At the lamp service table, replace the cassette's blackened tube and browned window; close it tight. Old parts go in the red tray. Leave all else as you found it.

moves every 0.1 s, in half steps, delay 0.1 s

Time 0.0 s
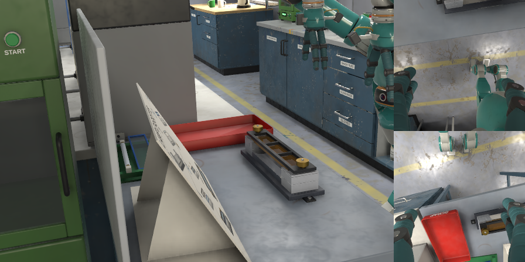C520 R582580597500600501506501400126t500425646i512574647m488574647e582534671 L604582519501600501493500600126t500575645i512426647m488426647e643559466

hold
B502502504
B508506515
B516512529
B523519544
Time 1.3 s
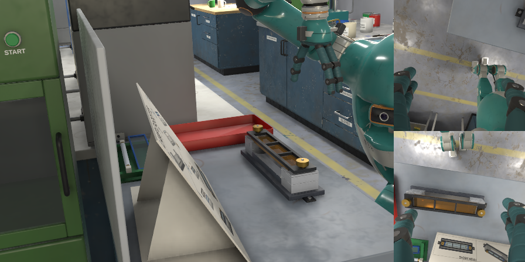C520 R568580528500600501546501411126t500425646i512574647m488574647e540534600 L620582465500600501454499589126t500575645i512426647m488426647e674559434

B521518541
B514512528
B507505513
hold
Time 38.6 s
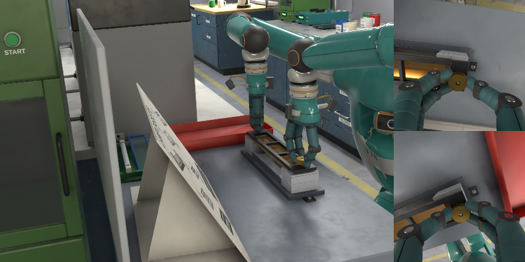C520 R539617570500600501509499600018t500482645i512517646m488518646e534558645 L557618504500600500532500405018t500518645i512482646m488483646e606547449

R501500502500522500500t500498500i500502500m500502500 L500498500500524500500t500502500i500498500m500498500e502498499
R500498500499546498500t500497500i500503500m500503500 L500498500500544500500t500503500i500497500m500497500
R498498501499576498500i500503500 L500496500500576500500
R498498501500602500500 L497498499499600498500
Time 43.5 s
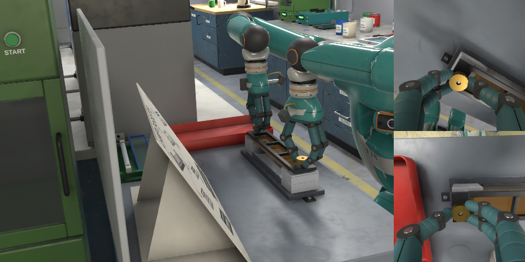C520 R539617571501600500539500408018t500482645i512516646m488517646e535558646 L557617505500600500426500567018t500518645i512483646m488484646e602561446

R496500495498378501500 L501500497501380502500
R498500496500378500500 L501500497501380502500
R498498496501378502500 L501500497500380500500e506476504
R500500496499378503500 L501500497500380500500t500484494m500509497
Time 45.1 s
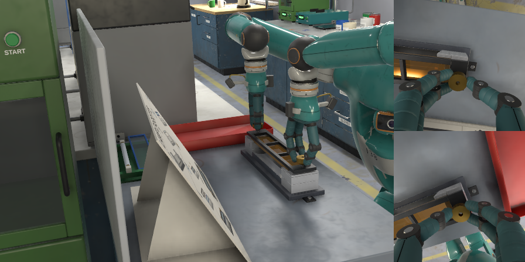C520 R539616570501600500507500600018t500482645i512516646m488518646e535558645 L557617504500600500532500405018t500517645i512483646m488483646e606546449

R502492499m500492497 L501490502
R502476499 L503476501
R502458499 L503462501
R503442501 L503454501
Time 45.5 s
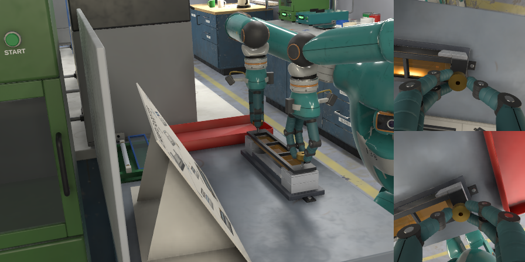C520 R539613570501600500508500600018t500482645i512517646m488518646e535558645 L557614504500600500532500405018t500517645i512483646m488483646e607545450

R491452499500506500500 L489466496
R472486495500514500500t500511496i500494498m500491497 L470494491500498500500
R449524487500526500500t500512495i500492497m500489496e492502492 L446518486
R429550482500536500500t500514495i500491497m500488496e487506484 L426532480502498499500
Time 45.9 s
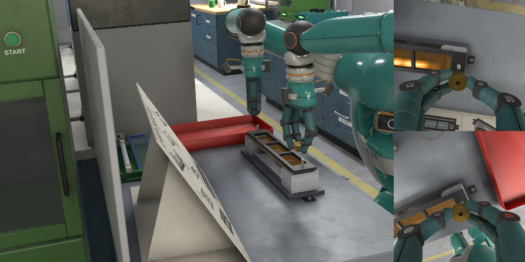C520 R535606569500600500515500599018t500482645i512517646m488518646e534557644 L553609503500600500533500405018t500517645i512483646m488483646e607544451

R420564480501542502500 L428550479
R418578481501542502500 L445572482500498500500
R430580484501536502500 L467582490
R450574489498526501500 L486576497
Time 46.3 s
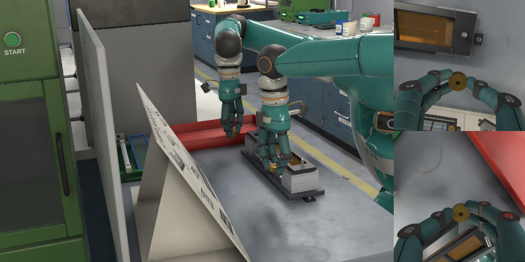C520 R518621565500600501543499590018t500483645i512516646m488518646e530559640 L540622499501600500534500406018t500517645i512483646m488483646e599552454

R471560493498516501500 L498560501
R488544498 L501544502
R497530499 L500530500
R502520499 L500520500
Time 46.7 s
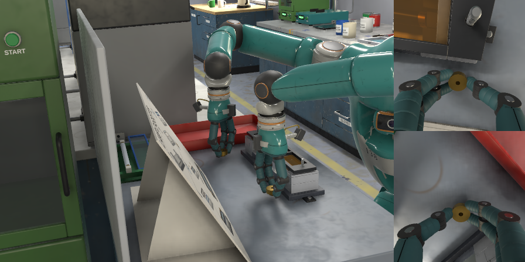C520 R513633564500600500552500586018t500483645i512516646m488518646e527563637 L539633499501600500534500406018t500517645i512483646m488483646e596559454

R500512500 L502512499
R500506500
hold
hold
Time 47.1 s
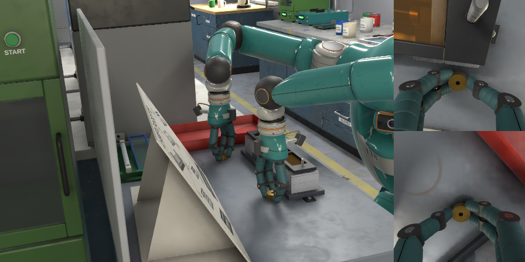C520 R513635564500600500552500586018t500483645i512516646m488518646e527564637 L539636499500600500534500406018t500517645i512483646m488483646e596560454

Rt500507497i500495498m500494498 Lt500493497i500506498m500505498
R500498500t500501500i500499500m500499500 L500498500t500499500i500501500m500501500
Rt500498500i500502500m500502500 Lt500501500i500499500m500498500
R500496500t500498500i500503500m500503500 L498496501t500502500i500497500m500497500
R500486500t500497500i500504500m500504500 L500484500t500503500i500496500m500496500
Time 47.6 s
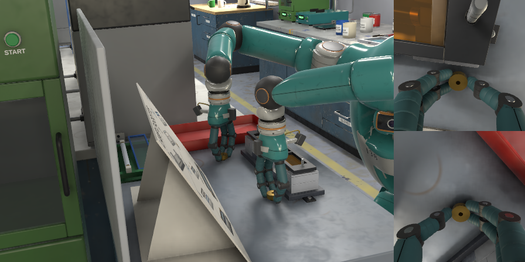C520 R513635564500600500552500586021t500481646i512518646m488520647e527564637 L539635499501600500534500406021t500519645i512481647m488482646e596560454

R500470500t500491500i500509500m500508500 L500468500t500508500i500492500m500492500
R501450502t500483500i500516501m500515500 L500450500t500516500i500485500m500484500
R503438501500504500500t500481500i500519501m500517500 L501436502500502500500t500520500i500481500m500480500
R503440503500518500500 L504422515500518500500
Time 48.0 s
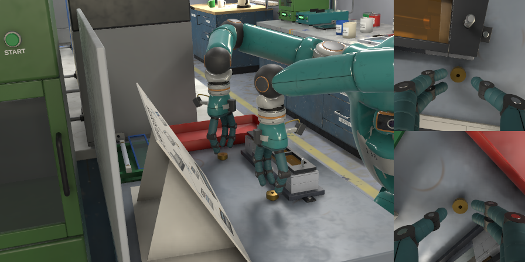C520 R513627564500600500552500586043t500469646i512529646m488530647e528563637 L539627499500600500534500406042t500530646i512471647m488471647e597557454

R503452507500536500500m500508500 L508418529500538500500t500509500e504456520
R506470513500558500500 L512440549500560500500
R507486517500576500500e513490514 L517470565500578500500
R510492518499590498500e515488515 L519488575500592500500
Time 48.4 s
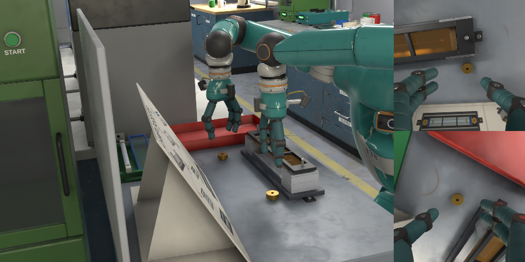C520 R514618566499600500577500564064t500459646i512540647m488540647e530560639 L541613507500600500501500400066t500542646i512459647m488459646e598550458

R510492518499600498500 L519490581500600500500
R511492519500602500500 L519490585500602500500
R509492522500602500500 L520490583500602500500
R509492522499604498500 L519490575500594500500
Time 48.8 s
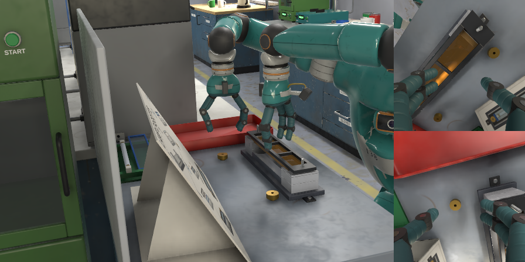C520 R516616570499600500600501498064t500459646i512540647m488540647e533559643 L545611524500600500434500425066t500542646i512459647m488459646e593551465

R509492520499604498500 L516498563500580500500
R511492519499604498500 L512524547500560500500
R511492519500602500500 L507548532500540500500
R511492519500602500500 L502550514500520500500
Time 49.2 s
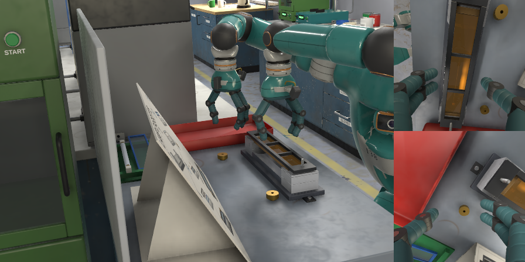C520 R518614575499600500570500429064t500459646i512540647m488540647e536559647 L548613536500600500405500470066t500542646i512459647m488459646e589553473

R509492520499604498500 L500538504
R509492520499604498500 L500526500
R511492521499602498500 L502518499
R511492521500602500500 L500508500
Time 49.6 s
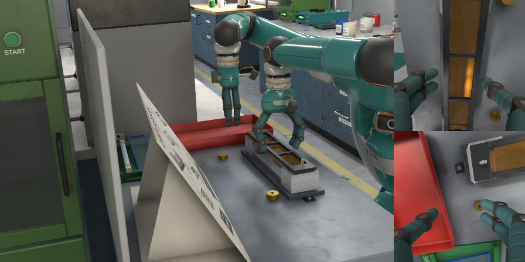C520 R521613579500600500502500400064t500459646i512540647m488540647e540559651 L548621537500600500403500475066t500542646i512459647m488459646e587558474

R509492522500604500500
R509492520499604498500
R511492519499602498500
R510494518499592498500e515506515
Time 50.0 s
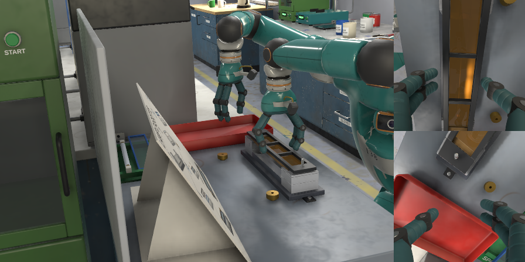C520 R523611583500600500433500426064t500459646i512540647m488540647e544558654 L548622537500600500403500475066t500542646i512459647m488459646e587558474

R506494515500580500500
R505494511500560500500
R504496509500540500500
R502500504500520500500
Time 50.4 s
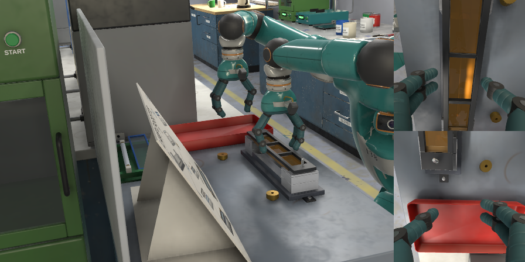C520 R524610586500600500405500470064t500459646i512540647m488540647e547559657 L548621537500600500403500475066t500542646i512459647m488459646e587558474

hold
hold
hold
L497504497501500497500t500492500i500508500m500508500
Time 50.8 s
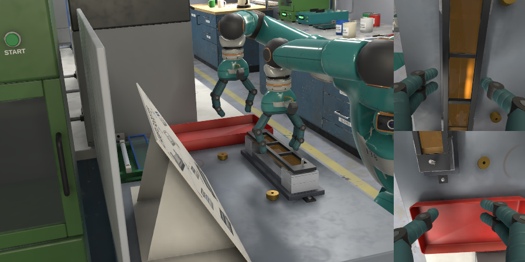C520 R524610587500600500403500475064t500459646i512540647m488540647e548559657 L548621537500600500403500475066t500542646i512459647m488459646e587558474

L494506496t500488500i500512500m500512500
R500500500 L495504498501500497500t500488500i500512500m500512500
Lt500497500i500502500m500502500
Lt500488497i500508498m500508498
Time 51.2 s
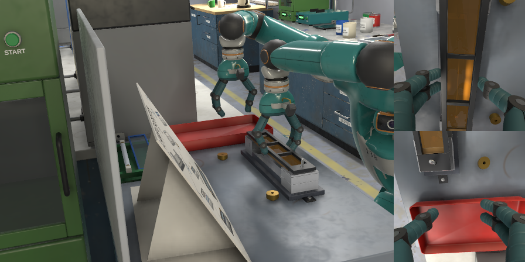C520 R524610587500600500403500475064t500459646i512540647m488540647e548559657 L548622537502600501403502475052t500535646i512466647m488466647e586559474

Lt500478493i500517495m500516496
Lt500473491i500521494m500521495
L500498500
L500484500t500472491i500523494m500523494
L500466500
L502448499
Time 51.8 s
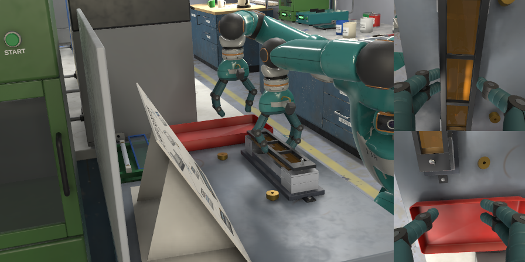C520 R524610587500600500403500475064t500459646i512540647m488540647e548559657 L547620537502600501403502475050t500533645i512466646m488466646e587559474

L500438500
L500452500
R503500497 L501476497
R509502481 L500494480
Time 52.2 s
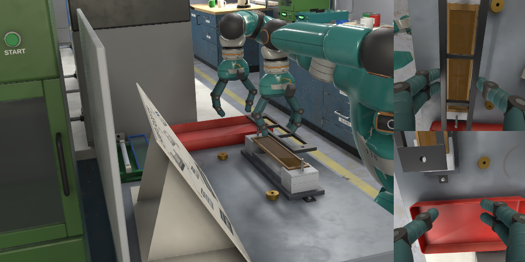C520 R524610587500600500403500475064t500459646i512540647m488540647e548559657 L548610537501600501403502475050t500533645i512466646m488466646e588554475

R518504462 L499498457
R530506437 L498500429
R537508419 L498498409
R544510405e430490417 L498498394
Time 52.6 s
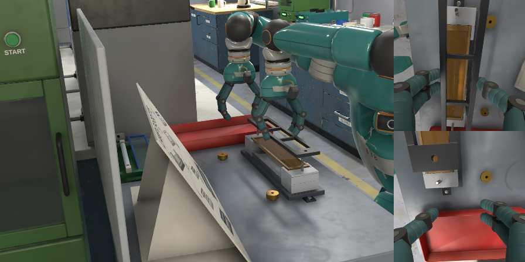C520 R529611577499600500403499475064t500459646i512540647m488540647e542558652 L547610526501600501403502475050t500533645i512466646m488466646e591554468

R549510396e429488400 L498498383
R552510393e433488385 L498498379498500501500
R551512395e442492381 L499498381
R545508407 L498496383
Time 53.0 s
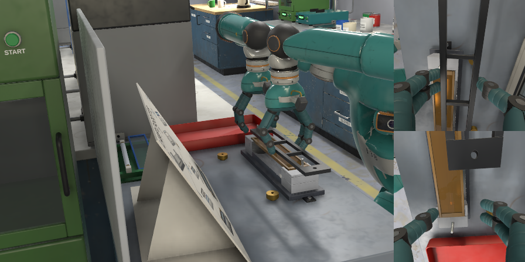C520 R539613555499600501403499475064t500459646i512540647m488540647e526556631 L547609501501600501403501475050t500533645i512466646m488466646e599556452

R538510421499502498500 L497498382
R529522440 L499498381
R519534459 L498498383
R509536481 L499498396e538500471
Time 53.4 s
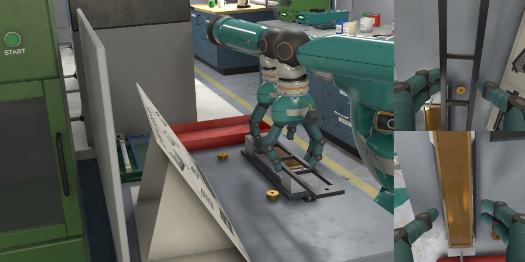C520 R547617539500600501403500476064t500459646i512540647m488540647e519556609 L546609476501600501403501475050t500533645i512466646m488466646e609558441

R502532495 L498496409
R499524503 L498496434
R499516503e501498502 L499498457
R500508500e501494502 L499500478
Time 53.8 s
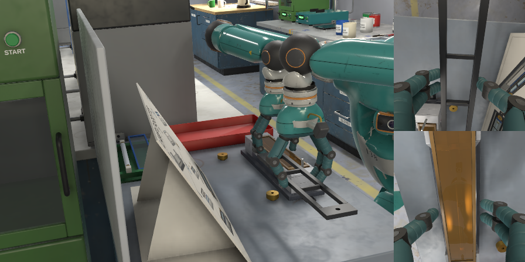C520 R547623538500600501403500476064t500459646i512540647m488540647e518559606 L546609458501600501403501475050t500533645i512466646m488466646e616558435

Re500498500
hold
hold
R500500500
hold
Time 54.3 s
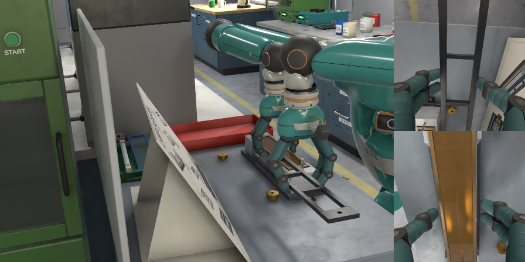C520 R547624538500600500403500476064t500459646i512540647m488540647e518559606 L546609456501600500403501475050t500533645i512466646m488466646e616558435

L501498502
hold
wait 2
R504498498500498500500t500509500i500492500m500492500
R505496496t500512500i500488500m500488500
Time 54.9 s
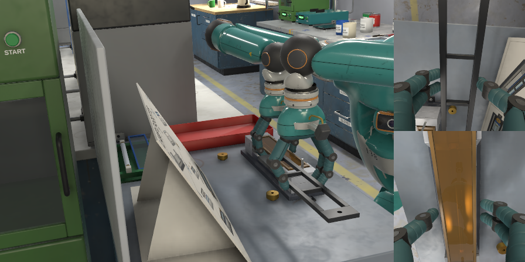C520 R547624538500600500403500476064t500459646i512540647m488540647e518559606 L546609457501600500403501475050t500533645i512466646m488466646e616558435

Rt500512500i500488500m500488500
Rt500501500i500499500m500499500
Rt500507498i500496499m500497499
Rt500514496i500491498m500492498
Rt500517495i500488497m500488497
R500496500
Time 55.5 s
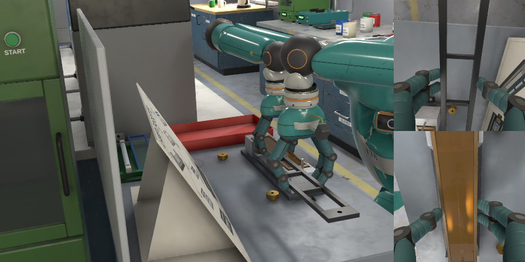C520 R548623537500600500403500475050t500467645i512533647m488534647e518559605 L546609457501600500403501475050t500533645i512466646m488466646e616558435

R500484500t500517496i500485497m500486497
R500468500
R502448499
R499434503
